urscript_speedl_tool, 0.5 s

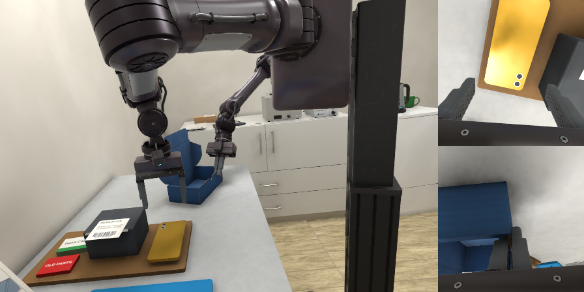R -41 356 950, -24 77 -60, 93 0 -37, 3. L -170 294 620, -2 100 3, -99 -1 -17, 87. Base. Camera 1227, -3 26 97, 100 10 0

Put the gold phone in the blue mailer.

speedl(in_tool([0.000, -0.001, 0.000, 0.00, 0.00, 0.00]), a=5) # right
rq_move(255) # right
speedl(in_tool([0.069, 0.009, 0.070, 0.03, 0.05, 0.28]), a=5) # left
rq_move(47) # left
set_base([0.000, 0.000, 0.000])
